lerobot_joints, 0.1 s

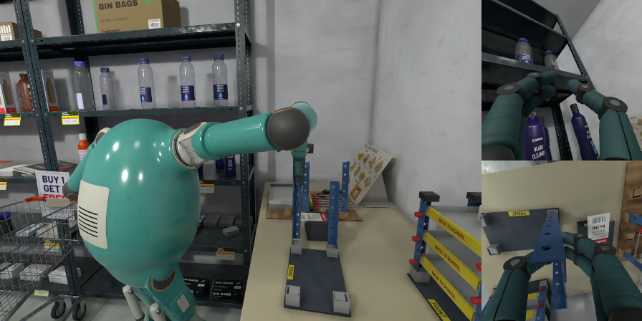R joints 124 125 -107 127 105 -88 2, 283 -439 268, 7 5 -100, 92 38 8, 0, tips 0 -8 144, 12 5 146, -12 5 146. L joints -14 47 -21 128 36 62 51, 287 250 321, 50 -26 83, -5 -96 -27, 15, tips 0 17 145, 12 -15 146, -12 -15 146. Torso joints 477. Base. Camera -545 -814 539, 78 59 -21, 59 -80 -3
{"right_j1.pos": 123.6, "right_j2.pos": 125.3, "right_j3.pos": -106.8, "right_j4.pos": 127.3, "right_j5.pos": 104.7, "right_j6.pos": -87.8, "right_j7.pos": 2.3, "right_grip.pos": 0, "right_thumb_x.pos": 0.0, "right_thumb_y.pos": -7.7, "right_thumb_z.pos": 144.0, "right_index_x.pos": 11.5, "right_index_y.pos": 5.4, "right_index_z.pos": 146.0, "right_middle_x.pos": -11.5, "right_middle_y.pos": 5.4, "right_middle_z.pos": 145.8, "left_j1.pos": -14.3, "left_j2.pos": 47.5, "left_j3.pos": -21.0, "left_j4.pos": 128.4, "left_j5.pos": 36.1, "left_j6.pos": 62.4, "left_j7.pos": 51.1, "left_grip.pos": 12, "left_thumb_x.pos": 0.0, "left_thumb_y.pos": 16.8, "left_thumb_z.pos": 145.2, "left_index_x.pos": 11.5, "left_index_y.pos": -15.5, "left_index_z.pos": 146.3, "left_middle_x.pos": -11.5, "left_middle_y.pos": -15.5, "left_middle_z.pos": 146.3, "t1.pos": 477.3, "forward.pos": 0.0, "left.pos": 0.0, "turn_left.pos": 0.0}

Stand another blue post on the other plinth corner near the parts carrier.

{"right_j1.pos": 123.2, "right_j2.pos": 125.0, "right_j3.pos": -107.3, "right_j4.pos": 127.3, "right_j5.pos": 104.3, "right_j6.pos": -86.9, "right_j7.pos": 2.4, "right_grip.pos": 0, "right_thumb_x.pos": 0.0, "right_thumb_y.pos": 14.9, "right_thumb_z.pos": 129.3, "right_index_x.pos": 11.5, "right_index_y.pos": -13.9, "right_index_z.pos": 135.6, "right_middle_x.pos": -11.5, "right_middle_y.pos": -13.0, "right_middle_z.pos": 135.4, "left_j1.pos": -14.3, "left_j2.pos": 47.5, "left_j3.pos": -21.0, "left_j4.pos": 128.3, "left_j5.pos": 36.1, "left_j6.pos": 62.4, "left_j7.pos": 51.1, "left_grip.pos": 12, "left_thumb_x.pos": 0.0, "left_thumb_y.pos": 16.7, "left_thumb_z.pos": 145.2, "left_index_x.pos": 11.5, "left_index_y.pos": -15.8, "left_index_z.pos": 146.4, "left_middle_x.pos": -11.5, "left_middle_y.pos": -15.8, "left_middle_z.pos": 146.4, "t1.pos": 477.4, "forward.pos": -0.1, "left.pos": 0.1, "turn_left.pos": 0.0}
